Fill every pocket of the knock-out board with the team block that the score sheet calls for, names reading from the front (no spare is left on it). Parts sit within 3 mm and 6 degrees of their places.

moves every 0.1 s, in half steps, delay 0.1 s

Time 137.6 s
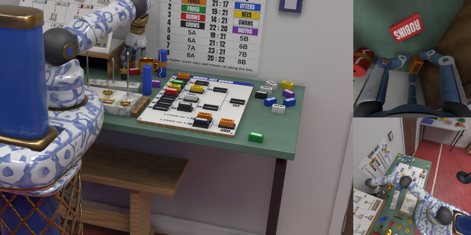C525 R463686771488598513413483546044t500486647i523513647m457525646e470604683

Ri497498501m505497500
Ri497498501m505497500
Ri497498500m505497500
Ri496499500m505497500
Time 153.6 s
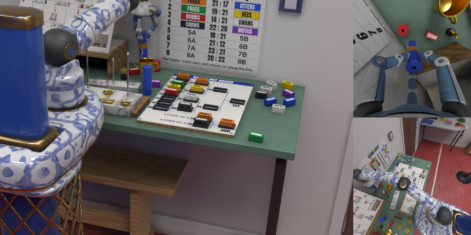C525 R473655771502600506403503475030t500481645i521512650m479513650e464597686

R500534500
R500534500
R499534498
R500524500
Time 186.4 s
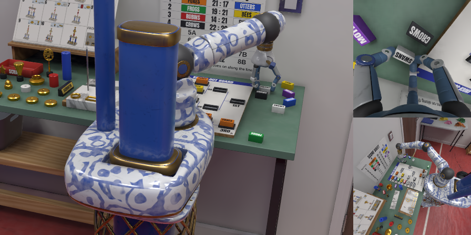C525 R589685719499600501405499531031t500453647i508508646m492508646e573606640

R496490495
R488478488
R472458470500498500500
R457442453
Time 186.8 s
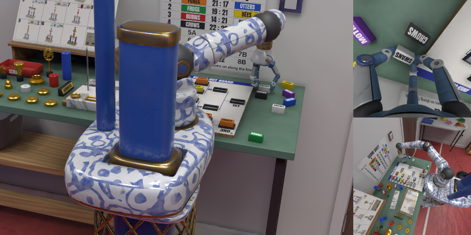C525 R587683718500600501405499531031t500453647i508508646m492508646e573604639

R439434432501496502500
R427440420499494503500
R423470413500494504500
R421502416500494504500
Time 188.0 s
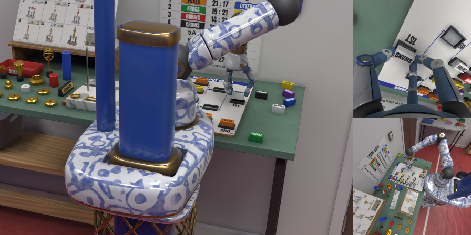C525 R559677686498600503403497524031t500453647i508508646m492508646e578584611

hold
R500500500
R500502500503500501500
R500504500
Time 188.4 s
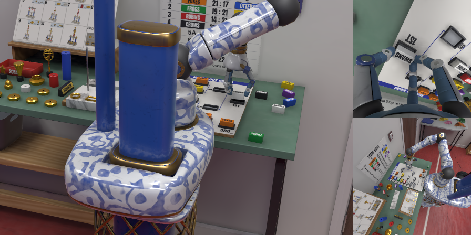C525 R559677687497600502403497524031t500453647i508508646m492508646e578584612

R500506500
R500510500
R500510500
R499510498
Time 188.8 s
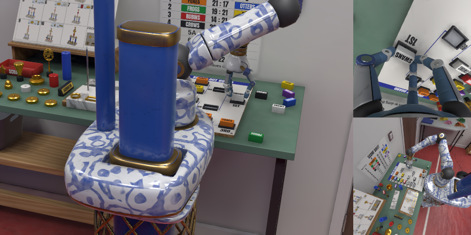C525 R559679687497600503403496524031t500453647i508508646m492508646e579585611

R500512500
R500510500
R500506500
hold
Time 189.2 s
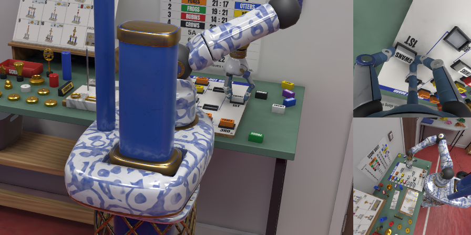C525 R559681687497600503403496524031t500453647i508509646m492508646e579586612

hold
Rt500490500i503502500m497502500
hold
Rt500490500
Rt500490499i503501500m497501500
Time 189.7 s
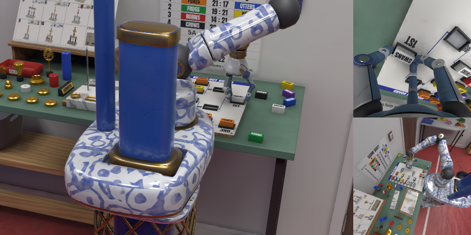C525 R559681687497600503403496524039t500445647i510510646m490509646e579586612

Rt500494499i502499500m498500500
Rt500498500i502498500m498499500
Rm499498500
Ri501499500
Rt500501500
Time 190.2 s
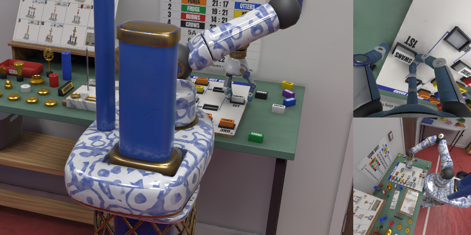C525 R559681687497600503403496524045t500439647i512509646m487509646e579586612

hold
hold
R498492501
R498480501
R507464497500502500500
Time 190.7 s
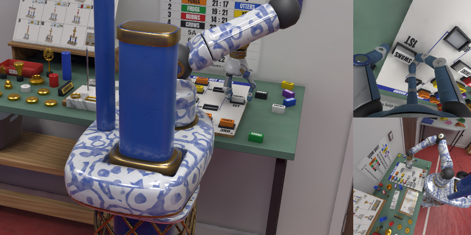C525 R558681687497600503403496524045t500440647i513508646m487508646e579586612

R525452492500504500500
R552456485500506500500
R580470478497508499500
R599492472497510497500
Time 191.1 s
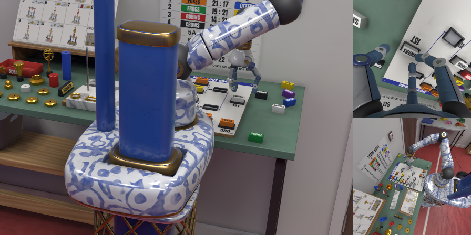C525 R567671684497600503404497528044t500440647i513508646m487508646e578582605

R606512469497512497500
R597528473497512499500
R578536478499510498500
R548530486498506496500
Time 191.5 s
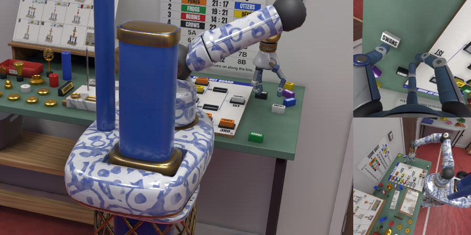C525 R586673679498600501406498535044t500440647i513508646m487508646e581585601

R525518492
R510508498
R504502498
hold
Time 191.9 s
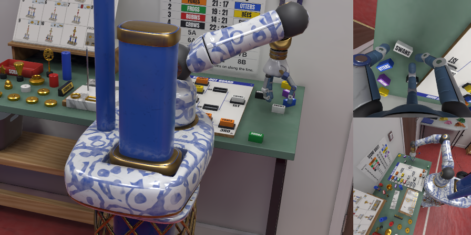C525 R593678677499600501407499537044t500440647i513508646m487508646e582589600

hold
R500510500500498500500
R499520498500496500500
R499524498
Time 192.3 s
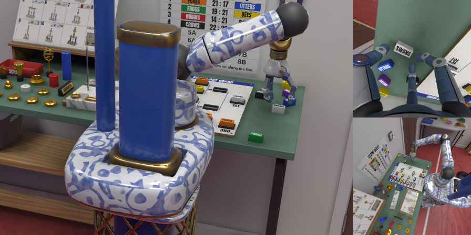C525 R593680677500600501407499536044t500440647i513508646m487508646e582590600

R498524501
R498518501
R500510500
R500504500
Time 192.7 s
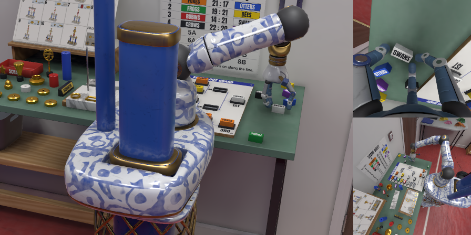C525 R593684677500600501406499535044t500440647i513508646m487508646e583591601

hold
hold
hold
Rt500512500i496497499m504497499
hold
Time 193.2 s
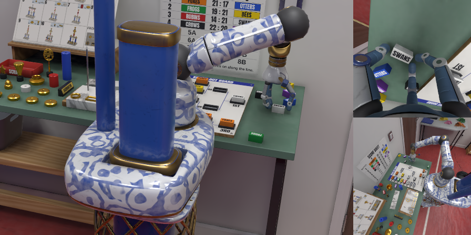C525 R593684677500600501407499535044t500440647i513508646m487508646e583592601

Rt500512500i496497499m504497499
Rt500511499i496497498m505497498
Rt500512499i496496498
R500500500m504496498
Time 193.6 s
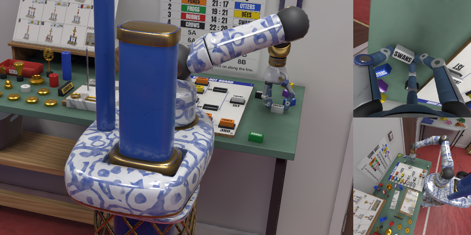C525 R593684677500600501407499535032t500451647i509507646m491507646e583592601

Ri498495499m502495499
Rt500509499m500495499
Ri499494499
hold
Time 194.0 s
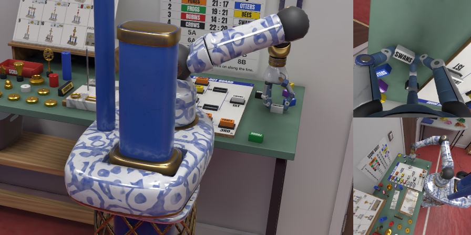C525 R593684677500600501407499535031t500452647i508507646m492508646e583592601

hold
R498490501500504500500
R492478501500512500500
R482460503500530500500
R472448505500550500500
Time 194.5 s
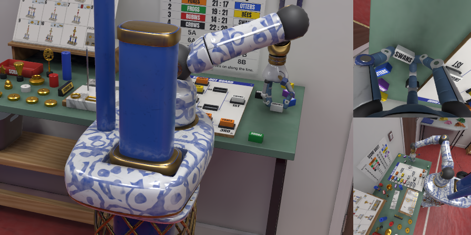C525 R592681677500600501409499542031t500452647i508507646m491507646e582588601

R462456507500568500500
R456474508501578502500
R457488505501584502500
R458496502500586500500
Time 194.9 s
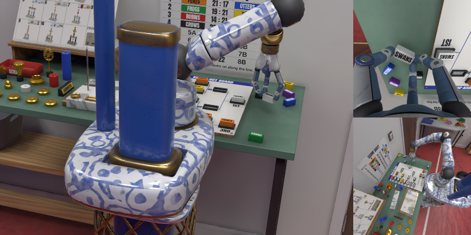C525 R584674678500600501436499577031t500452647i508507646m491507646e578581602

R457498501498584501500
R458498498501584502500
R458500494501584502500
R458500492501586502500
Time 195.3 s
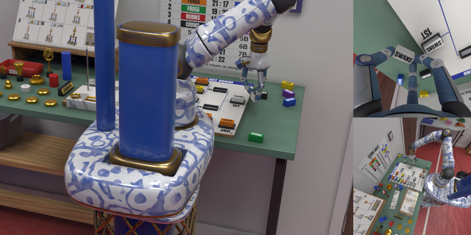C525 R575673678500600501494499600031t500452647i508507646m491507646e573573605

R458498492500586500500
R457498490500586500500
R455500486501584502500e458458518
R454500484501584502500
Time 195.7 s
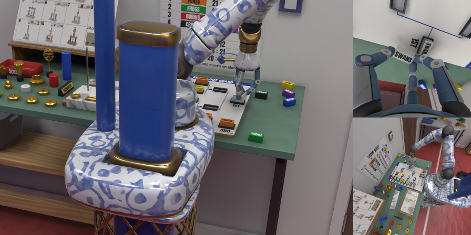C525 R565673676500600501562499579031t500452647i508507646m491507646e563562609

R452498483501586502500
R449498482499586503500
R447500481498584501500
R447504481500582500500e461474510
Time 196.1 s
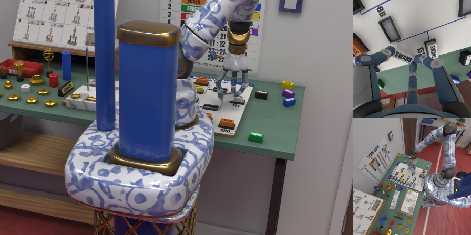C525 R555673673499600501594501534031t500452647i508507646m491507646e555556612

R452512483500574500500e481488506
R460518486501560502500e493498509
R473518492501538502500e500502511
R485512495500520500500e505506507
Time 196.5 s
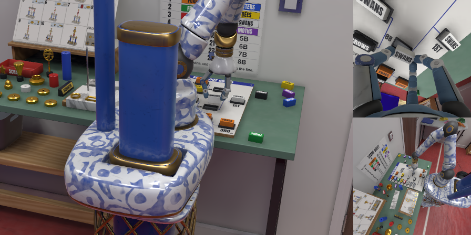C525 R544676669499600501597501477031t500452647i508507646m491507646e550552615

R495506498e505506502
R499502498e503502501
R500500500
hold
